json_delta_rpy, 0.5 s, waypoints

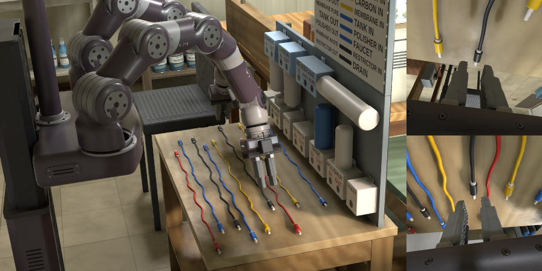R 472 -70 67, 5 -41 -91, 99 14 -1, 22. L 478 437 66, 0 40 -92, -100 2 1, 22. Base. Camera 7 -1563 903, 18 90 -40, 97 -22 -6

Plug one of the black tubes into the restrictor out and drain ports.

{"right": {"position": {"x": -1.1, "y": 0.8, "z": -3.8}, "rotation": {"roll": 0.2, "pitch": -0.3, "yaw": -0.7}}, "left": {"position": {"x": 2.6, "y": 1.2, "z": -1.3}, "rotation": {"roll": 0.0, "pitch": -0.7, "yaw": 0.8}}}
